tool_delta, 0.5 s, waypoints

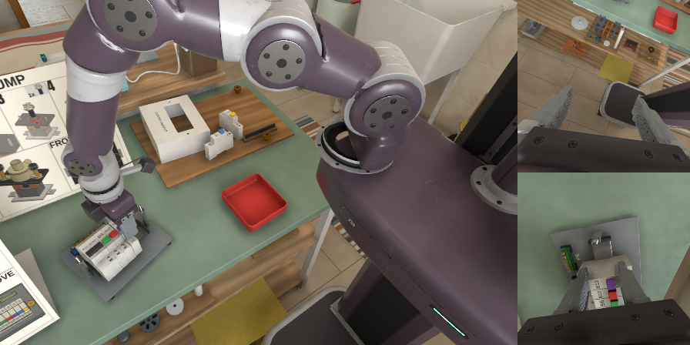R -257 613 374, -2 100 1, 81 2 -59, 44. L 199 459 -80, -43 77 47, 68 -6 73, 94. Base. Camera 1489, 4 75 66, 100 -5 0

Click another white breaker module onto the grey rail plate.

R500500504500500500490 L501499501500500500500 B500500500
